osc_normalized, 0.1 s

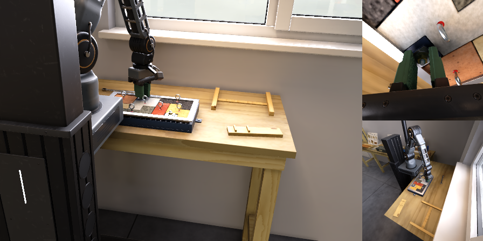R 370 -116 60, 0 1 -100, -88 48 0, 21. Base. Camera -794 -443 497, 90 14 -41, 17 -99 4

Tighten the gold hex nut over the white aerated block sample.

[0.000, 0.000, 0.000, 0.000, -0.001, 0.327, 0.55, 0.000, 0.000, 0.000]
